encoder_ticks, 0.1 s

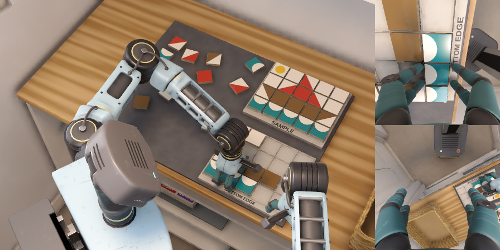R joints -28 134 56 115 -48 88 146, 372 -175 335, 0 0 -100, 0 100 0, 112, tips 19 -66 131, 19 66 131, -19 66 131, -19 -66 131. L joints 89 42 -109 112 -98 72 -80, 414 136 39, 0 0 -100, -88 -48 0, 53, tips 18 35 131, 19 -34 131, -19 -34 131, -19 34 131. Torso joints 700. Base. Camera -41 -523 1509, 25 50 -83, 87 -50 -4
1726,3576,2684,3360,1500,3051,3709,112,19,-66,131,19,66,131,-19,66,131,-19,-66,131,3064,2527,805,3317,931,2863,1135,53,18,35,131,19,-34,131,-19,-34,131,-19,34,131,700,0,0,2048

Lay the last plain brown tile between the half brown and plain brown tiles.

1726,3576,2684,3360,1500,3051,3709,112,19,-66,131,19,66,131,-19,66,131,-19,-66,131,3082,2552,814,3339,947,2881,1131,53,18,34,131,19,-35,131,-19,-35,131,-19,34,131,700,0,0,2048
